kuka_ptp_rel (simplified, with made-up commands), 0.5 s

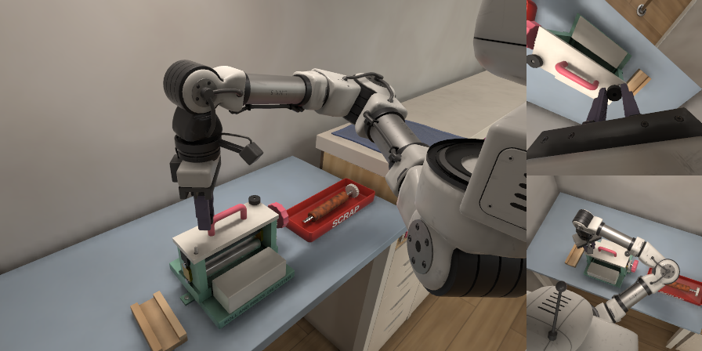R joints 42 98 -71 125 -73 100 -142, 585 137 212, 0 1 -100, -74 67 1, 25. Torso joints 659. Base. Camera 182 360 555, 65 -57 -50, -66 -75 0

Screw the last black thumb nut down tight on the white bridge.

PTP_REL {A1 -3.81, A2 -2.41, A3 -2.20, A4 -1.80, A5 -3.70, A6 0.24, A7 -14.81}
GRIP(0.0)
